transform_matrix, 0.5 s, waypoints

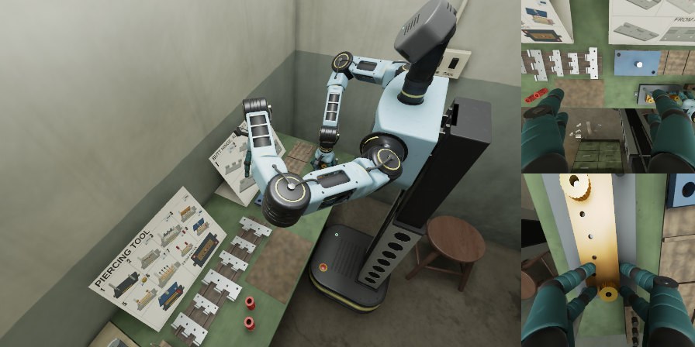R 289 -89 67, 0 0 -100, 99 -11 0, 31, tips 19 -24 131, 19 23 131, -19 24 131, -19 -23 131. L 424 237 362, 0 0 -100, 0 -100 0, 112, tips 19 66 131, 19 -66 131, -19 -66 131, -19 66 131. Base. Camera 84 742 1002, 37 -54 -75, -87 -49 -8
right matrix: 0.112 0.994 0.001 0.289 0.994 -0.112 0.000 -0.089 0.000 0.000 -1.000 0.067; gripper: 0.031; thumb: 0.019 -0.024 0.131; index: 0.019 0.023 0.131; middle: -0.019 0.024 0.131; ring: -0.019 -0.023 0.131
left matrix: 1.000 0.000 -0.002 0.424 0.000 -1.000 0.001 0.237 -0.002 -0.001 -1.000 0.362; gripper: 0.112; thumb: 0.019 0.066 0.131; index: 0.019 -0.066 0.131; middle: -0.019 -0.066 0.131; ring: -0.019 0.066 0.131
base: 0.000 0.000 0.000

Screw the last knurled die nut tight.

right matrix: 0.024 1.000 -0.001 0.288 1.000 -0.024 0.000 -0.089 0.000 -0.001 -1.000 0.068; gripper: 0.024; thumb: 0.019 -0.018 0.131; index: 0.019 0.017 0.131; middle: -0.019 0.018 0.131; ring: -0.019 -0.017 0.131
left matrix: 1.000 0.000 -0.002 0.424 0.000 -1.000 0.000 0.237 -0.002 0.000 -1.000 0.362
